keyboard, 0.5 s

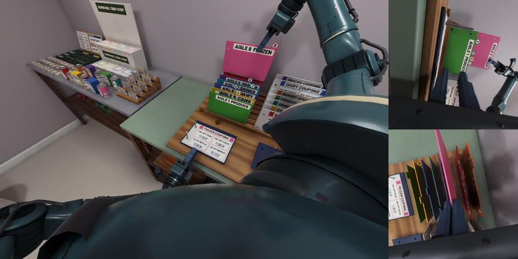R 269 185 604, -26 94 23, 50 -7 86, 2. L -1 467 285, 50 -5 86, -2 -100 -5, 18. Base. Head -35 49. Camera 515, 0 75 66, 100 0 0

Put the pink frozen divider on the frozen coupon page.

R> a28 r26 s45 k8 j5 x2 L> a24 r62 s11 i16 q1 l10
